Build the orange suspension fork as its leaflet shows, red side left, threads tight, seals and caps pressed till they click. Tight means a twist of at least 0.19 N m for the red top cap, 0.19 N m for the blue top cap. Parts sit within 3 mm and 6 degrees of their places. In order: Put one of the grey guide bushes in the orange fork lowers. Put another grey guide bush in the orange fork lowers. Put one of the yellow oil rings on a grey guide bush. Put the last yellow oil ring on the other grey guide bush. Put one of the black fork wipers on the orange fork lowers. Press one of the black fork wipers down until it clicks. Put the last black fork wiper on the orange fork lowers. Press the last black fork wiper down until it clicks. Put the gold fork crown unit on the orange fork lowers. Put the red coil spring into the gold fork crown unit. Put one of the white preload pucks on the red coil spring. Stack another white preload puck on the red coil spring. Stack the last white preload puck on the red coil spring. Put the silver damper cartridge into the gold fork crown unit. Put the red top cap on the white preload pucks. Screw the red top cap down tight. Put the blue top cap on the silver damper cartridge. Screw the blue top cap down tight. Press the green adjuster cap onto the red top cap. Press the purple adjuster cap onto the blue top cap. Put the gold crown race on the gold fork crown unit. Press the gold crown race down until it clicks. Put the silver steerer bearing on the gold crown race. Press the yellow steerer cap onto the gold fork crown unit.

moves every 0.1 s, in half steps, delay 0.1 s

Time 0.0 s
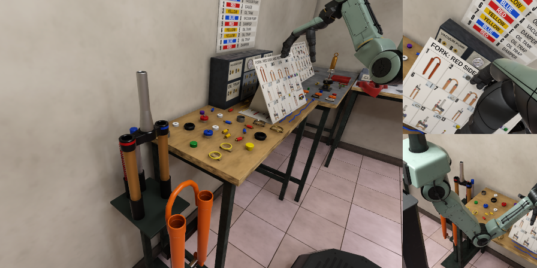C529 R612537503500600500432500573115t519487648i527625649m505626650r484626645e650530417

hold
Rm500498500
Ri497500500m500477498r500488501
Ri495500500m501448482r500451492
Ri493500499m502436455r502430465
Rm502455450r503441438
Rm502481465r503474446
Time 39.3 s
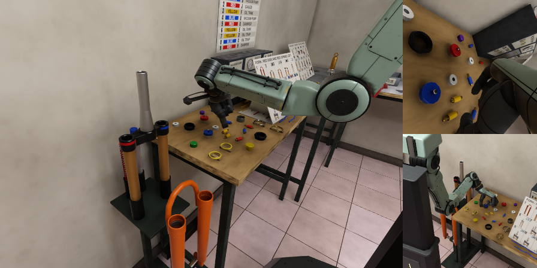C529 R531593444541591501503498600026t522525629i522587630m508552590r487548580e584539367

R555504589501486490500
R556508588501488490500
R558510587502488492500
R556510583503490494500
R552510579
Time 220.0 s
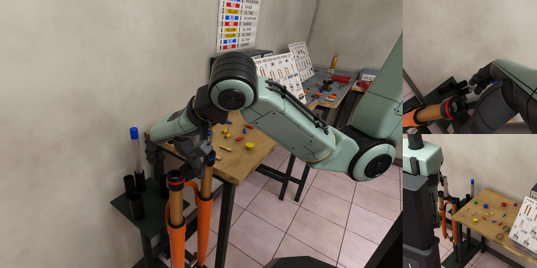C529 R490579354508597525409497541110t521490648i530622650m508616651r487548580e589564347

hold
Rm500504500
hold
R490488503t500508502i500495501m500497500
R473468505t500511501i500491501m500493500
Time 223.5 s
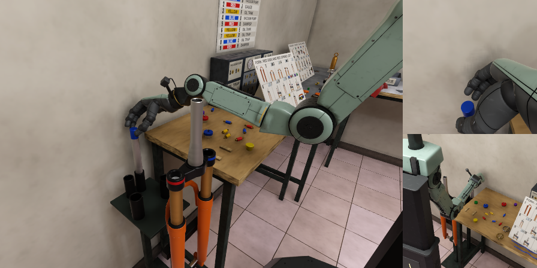C529 R448590416443571458441500581047t520523649i530588650m508589650r487548580e575557373

hold
hold
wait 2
Rt500504500i500497500m500496500
Rt500505500i500496500m500495500
Rt500505500i500496500m500495500
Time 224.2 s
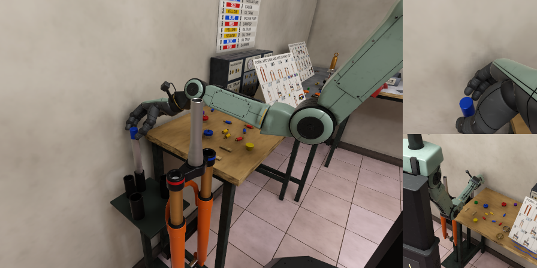C529 R448591416443571458441500581043t520525649i530587650m508587650r487548580e575557373

Rt499505500i500496500m500495500
Rt499505500i500496500m500495500
Rt500505500i500496500m500495500
Rt500505500i500496500m500495500
Rt500505500i500496500m500495500
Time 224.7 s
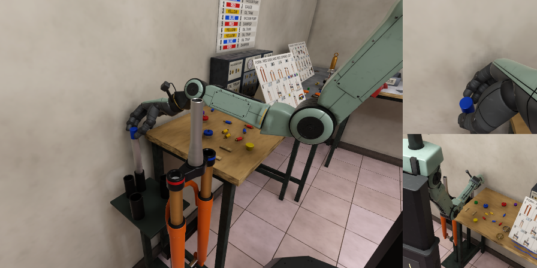C529 R448591416443571458441500581029t519532649i530581650m508580650r487548580e575557373

Rt500505500i500496500m500494500
Rt500500499i500496500m500499499
Ri500496500m500500499
Rt500500499i500495500
Rt500507499i500499500m500496499
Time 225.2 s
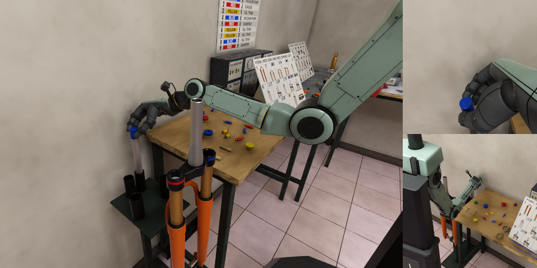C529 R448591416443571458441500581024t519533649i531575650m508577650r487548580e575557373

Rt501517496i499496498m499492497r500500497
Rt502517496i499496498r500500496
Rt502517495i499493497m500491497
Rt502518495i499492498r500500496
R501498502m500490497
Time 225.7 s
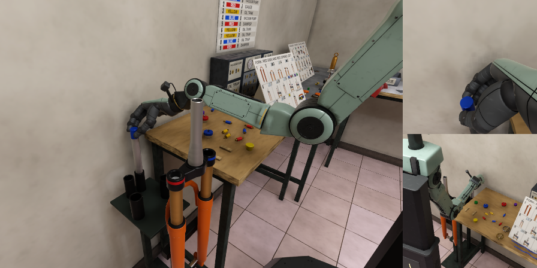C529 R448591416443571458441500581020t519536648i530575650m508576650r487548576e575557373

Rt502518495r500500497
R500498500i499492497m499490496r500501497
hold
Rr500501497
R500496500
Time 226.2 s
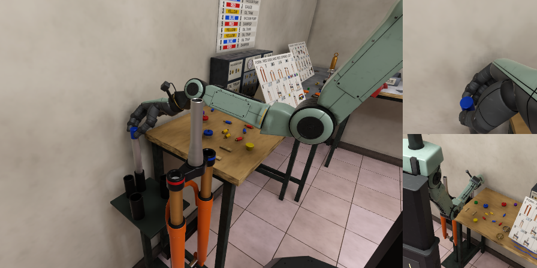C529 R448591416443571458441500581020t519536648i531574649m508575650r487549571e575557373

R502488499t502519495r500501497e500490500
R500472500e502474499
R500458500e500462500
R502448499t502521493i498491497m499489495r500501499e500458500
R503446501t503524492i498490497m499488495e500458500
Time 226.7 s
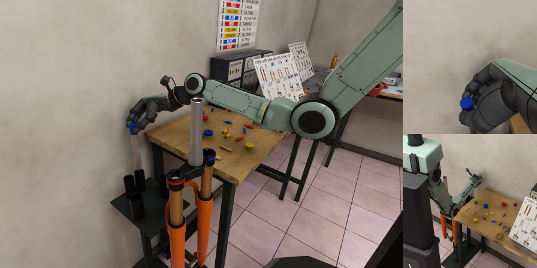C529 R448585416443571458441500581020t519536649i531574649m508575650r487550568e575552373

R501454502t503525492m500487495e500458500
R500460500e500460500
R500468500e500460500
R500482500e500472500
hold
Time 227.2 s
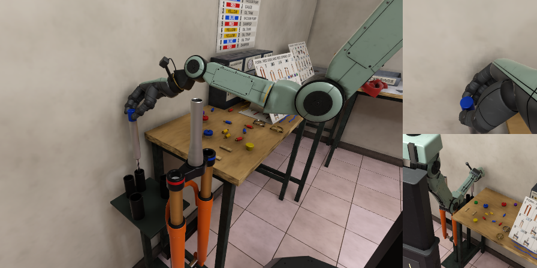C529 R448573416443571458441500581020t520536649i530574650m509576650r487551567e575539373

hold
hold
hold
R502476499
R502456499
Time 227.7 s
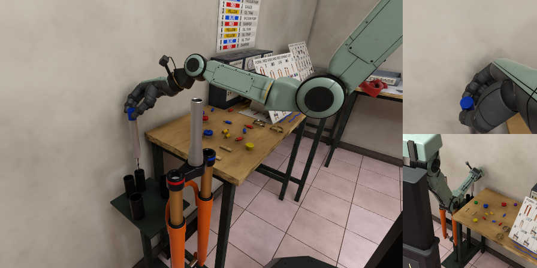C529 R448573416443571458441500581020t520536649i530574650m509576650r487551567e575539373

R504448498
R509448495500496500500
R526446486500490500500
R544444476502486499500
R557442467501484497500
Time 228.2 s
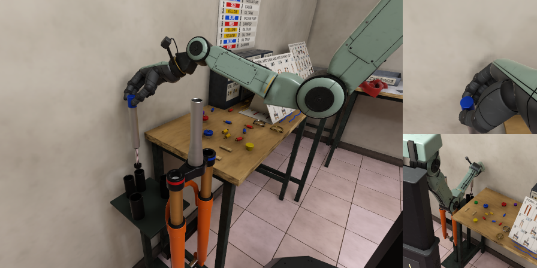C529 R451560414444571457439500579019t520537649i530575650m509576650r487551567e576540373

R564438463501484497500
R566438462501484497500
R564436463499482498500
R564434463499482498500
R564432463501482497500
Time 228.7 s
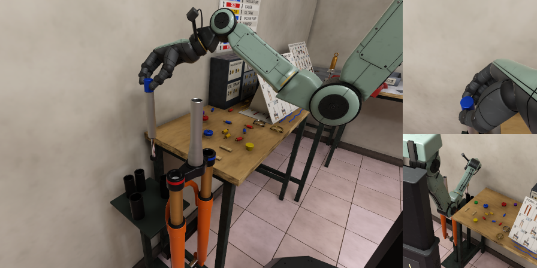C529 R470541403453573450427500569019t520537649i530575650m509576650r487551567e585543370

R562434464501482497500
R561434462501482497500
R563434461499482498500
R563434461499482498500
R565438460501480497500
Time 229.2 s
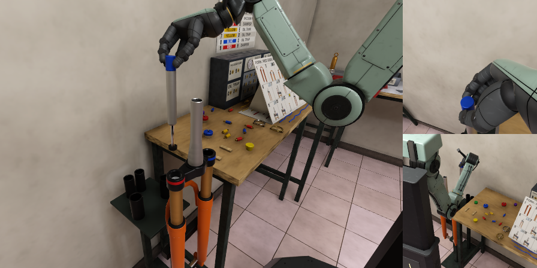C529 R488523392461574445418500557019t520537649i530575650m509576650r487551567e586543371

R568446461501480497500
R569464459501480497500
R565484460501480497500
R553504467501486497500
R540516476499492498500
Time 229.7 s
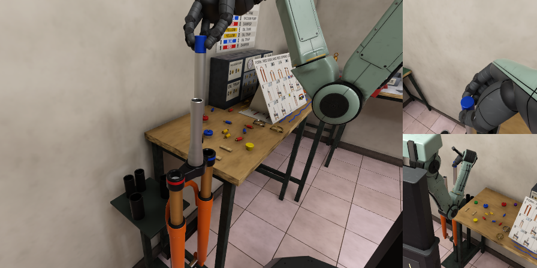C529 R507514381472576442410499543019t520537649i530575650m509576650r487551567e589544371

R521512489
Rt501523492m499486493
R500500500500498500500
hold
hold
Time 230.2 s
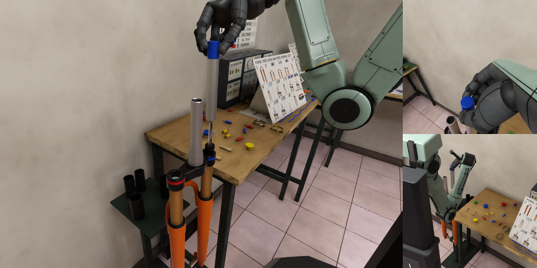C529 R510516379473576441409500541019t520537649i530574650m509575649r487551567e592545369

hold
hold
hold
hold
R500498500
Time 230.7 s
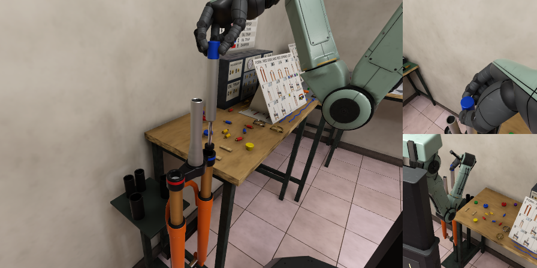C529 R511516379474576441409500540019t520537648i530574650m509575649r487551567e592545369

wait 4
R500500500
hold
R498502501
R498502501
R498502501
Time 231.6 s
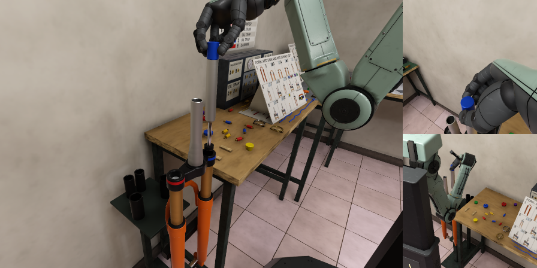C529 R510516379474576441409500540019t520537648i530574650m509575649r487551567e592545369

R498502501
R498502501
hold
R500500500
hold
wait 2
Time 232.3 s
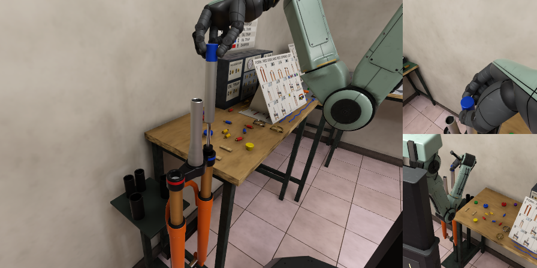C529 R510517379474576441409500540019t520537648i530574650m509575649r487551567e592545369

hold
R501500502
R501502502
R502504499
R502508499
R500510500
R500512500
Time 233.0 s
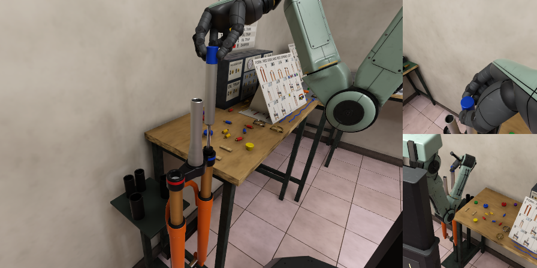C529 R510519379473576441409500540019t520537648i530574650m509575649r487551567e594545367

R500514500
R500510500
hold
hold
R502508499
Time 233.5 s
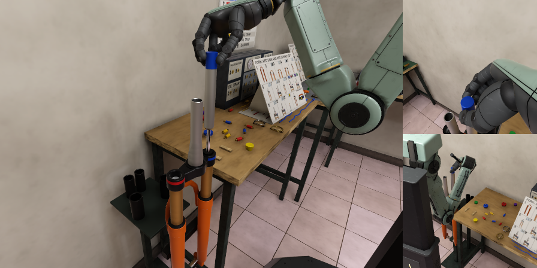C529 R510521379474576441409500540019t520537648i530574649m509575649r487551567e595546366

R504522498503500501500
R504536495
R503546494501500502500
R504562495501500502500
R504576498
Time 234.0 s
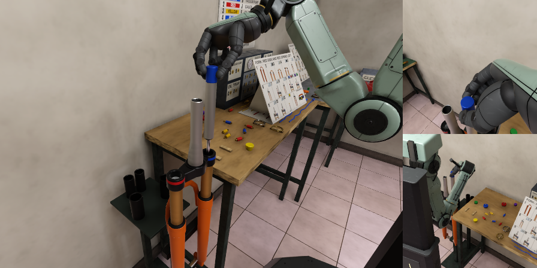C529 R510533378473577442408499540019t520537648i530574649m509575649r487551567e604548358

R502588499
R502596499
R502598499
R502598499
R502590499503502501500
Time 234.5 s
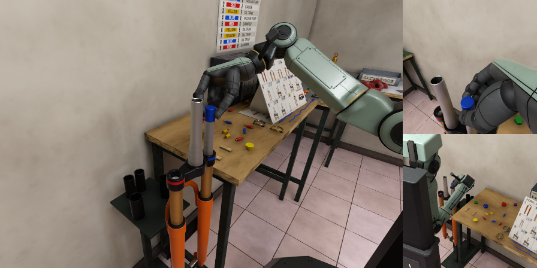C529 R511560378473576441408499540019t520536648i530574649m509575649r487551567e615548348

R500582500
R500568500
R501552502
R503536501
R502524499
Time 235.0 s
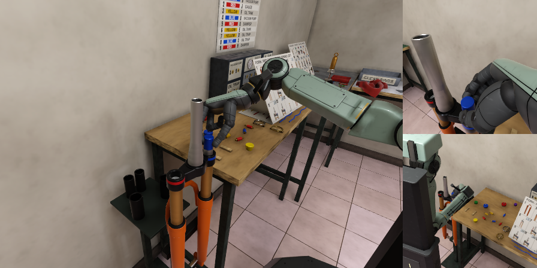C529 R511577378473577442409498540019t520537648i530574649m509575649r487551567e618548344

R500512500
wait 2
R500498500
R500500500
hold
Rt500518495i499493498m499490496
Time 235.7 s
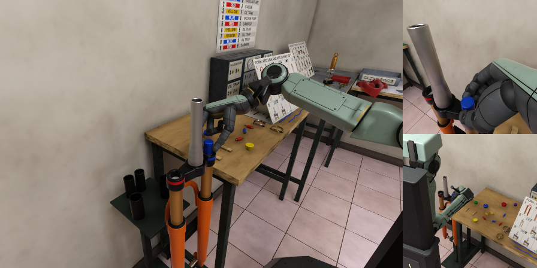C529 R511579378473577442409498541019t520537648i530574649m509575649r487551567e619547344

Rt500506499i500497500m500496499
Rt500499500i500501500m501500500
Rm500501500
Rt500500499i500501499
Ri500502500m500501500
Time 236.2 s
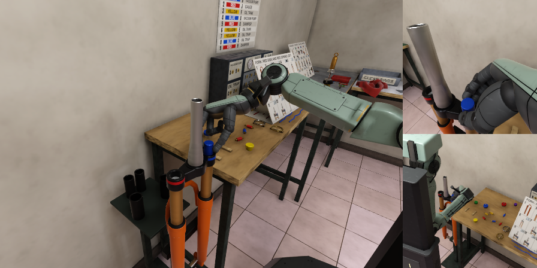C529 R511579378472577443409498541022t519535649i530575650m509577650r487551567e619547344

Rt500496500i500505500m500504500r500498505
Rt500493500i500508500m500507500r500497507
Ri500506500r500498509
Rt500497500r500499507
Rr500500505
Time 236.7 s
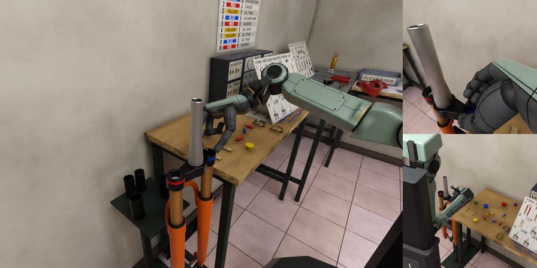C529 R511579378472577442409498541034t519529648i530582649m508583650r487548574e619547344

Rr500500503
R500498500
R503492505
R507484512
R511468524
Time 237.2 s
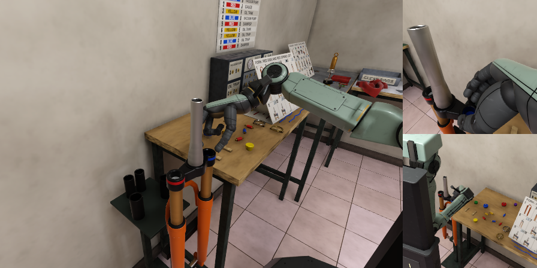C529 R511578379472577443409498541036t519529648i530583649m508584650r487548579e618548344

R514458531
R510472522
R504492507
hold
R500500500
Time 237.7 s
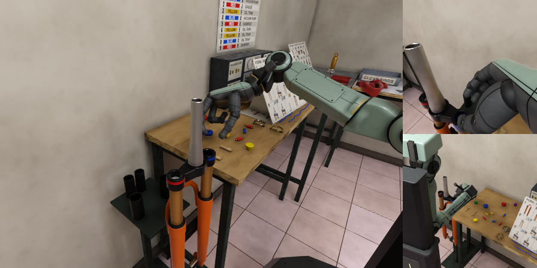C529 R514571384472577443409498541036t519529648i530583649m508584650r487548579e616548346

Ri500501501
Rt500496501i500507502m499496498
Rt500483503i497520503m498480484
Rt501472502i495528501m498472464
Rt501469499i492530497m500478454
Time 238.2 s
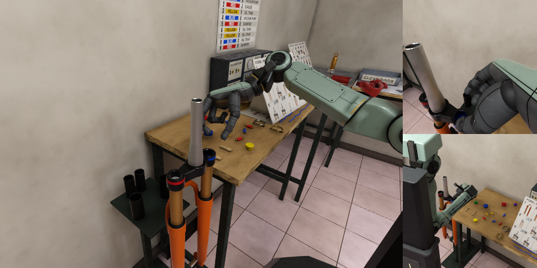C529 R514572384472577442409498541052t519512651i528603653m507563631r487548579e616548346

Rt500475496i493522496m501490461
Ri495512497m501497482
Rm501498492
Ri499500500m500499495
R499498503t500506501i499498500m500500496
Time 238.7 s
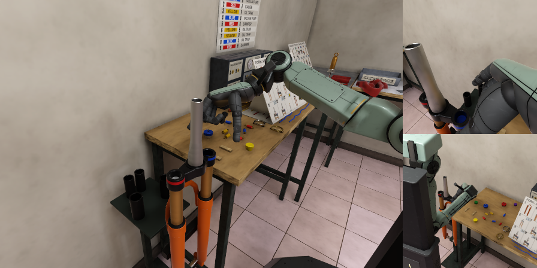C529 R514571384472577442409498541082t519487647i520625648m508552592r487548579e616548346

R498490517511498494500t500510501i499495501
R496486539522494490500t500512501i499493501
R493498563532492487500t500511500i500491501
R490514583537492485500t500511500i500490500
R492520591537492485500t500511500i500490500
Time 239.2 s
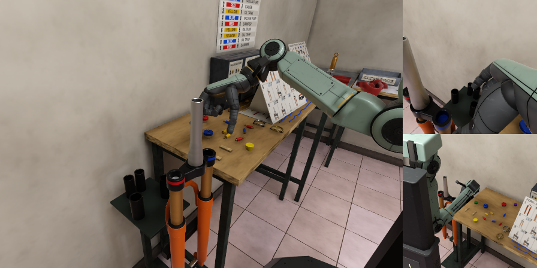C529 R513571395481588457407498536062t519503649i519614650m508552590r487548579e611548351

R492520591538492486500t500511500i500490500
R492522591538492486500t500511500i500490500
R492522591538494486500t500511500i500490500
R492520591539494488500t500509500i500490500
R492520591540492490500t500502500i500489500
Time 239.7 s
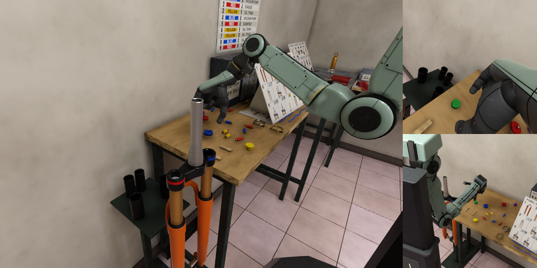C529 R511578422496599489404499529037t519520649i519598650m508552590r487548579e600547363

R494520590540492490500t500501500i500495500
R494520590540492490500t500502500i500495500
R493522592541492492500t501505499i501495499m500500499
R495522591539492493500t500499500i500499500m501500500
R494524590539492493500t500500501i500499500
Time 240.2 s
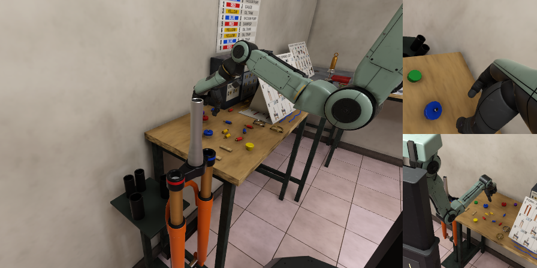C529 R510584449505597525402500521027t520524648i520588649m508552589r487548579e594545370

R493528588537492493500t500508499i500491499m500500498r500500498
R495530580528494496500t500501500i499500500m499500500r500500501
R499528569518496499500r500500501
R499518539510498501500
R499506510
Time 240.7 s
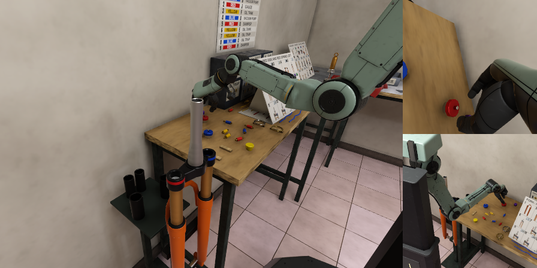C529 R509591472508587549401501515027t519524648i519588650m508552589r487548580e589543378

R500500500
hold
R499504498
R500520500
R500538500
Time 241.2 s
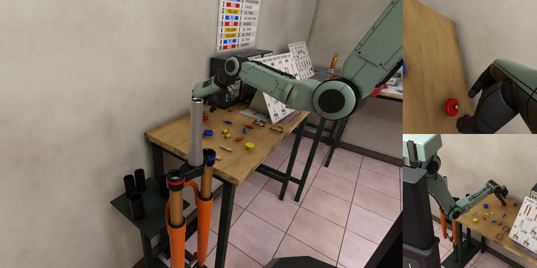C529 R509593472508587549401500515027t519524649i519589650m508552589r487548580e590543377

R500542500
R499538498
R501524497
hold
R500500500
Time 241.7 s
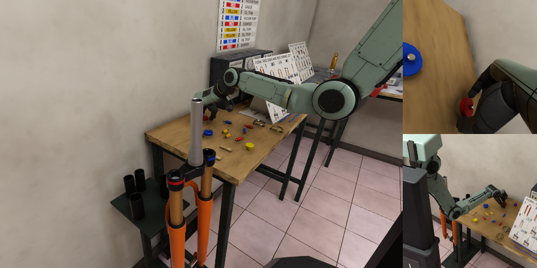C529 R509601472507587549401500515027t519524649i519589650m508552589r487548580e590543377

hold
Rt500502500i500499500
Rt500505500i500496500
hold
Rt500504500i500496500
Rt500504500i500496500
Ri501496500
Rt500499500i500499500
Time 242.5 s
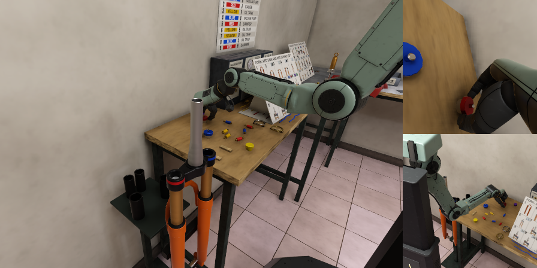C529 R509601472507587549401500515020t520529649i520585650m508552589r487548580e590543377

Rt500505499i500494499m500500499r500500499
Rt501512497i501488497m500500497r500500496
Rt501518496i502483496m500500496
Rm500500496r500500496
R500496500t502517496i503484496m500500496r500500497
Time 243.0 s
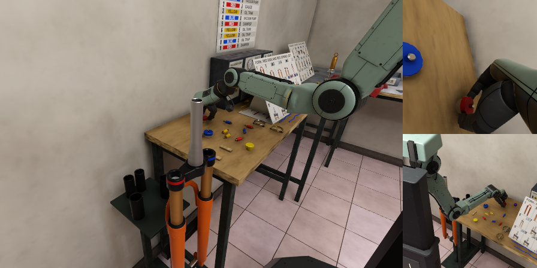C529 R509601472507587549401500515017t519531648i520582650m508552586r487548577e590543377

R500492500m500500496r500500497
R500484500m500500496r500500497
R500476500m500500496r500501497
R500484500
R500494500i501484496m501501497r500501497
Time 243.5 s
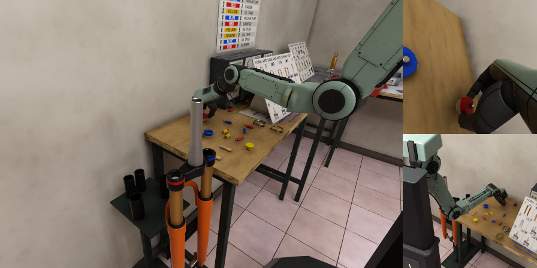C529 R509597472507587549401500515017t519531648i521582650m508552579r487549571e590543377

hold
hold
Rm500501498r500501498
R500490500e500490500
R500474500e500474500
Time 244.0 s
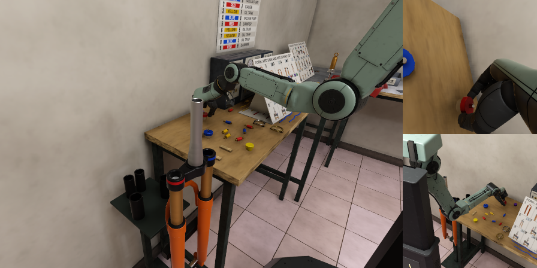C529 R509596472507587549401500515018t519531648i520582650m509554576r487550568e590542377

R500460500e500462500
R502450499e500460500
R502452499e500460500
R500458500e500460500
R498462501e498460501
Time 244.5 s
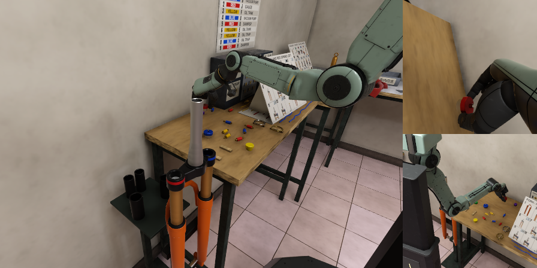C529 R509584472507587549401500515018t519531648i520582650m509554575r487551567e590531377

R498468501e498460501
R500484500e500472500
hold
hold
R500498500
